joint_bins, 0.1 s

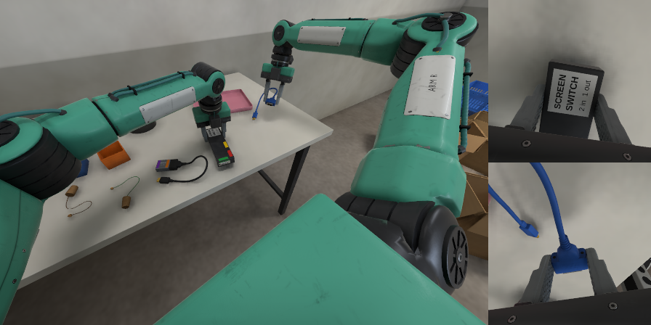R joints -43 119 37 79 127 -89 -114, 572 -518 100, -10 25 -96, -87 -50 -4, 39. L joints 99 -17 -93 60 92 -86 -117, 578 -254 38, 14 -3 -99, -25 -97 0, 55. Torso joints 431. Camera 119 -51 421, 55 -40 -73, -59 -81 0

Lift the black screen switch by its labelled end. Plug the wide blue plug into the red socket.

137 128 128 139 125 132 144 68 132 130 130 130 128 129 132 106 128
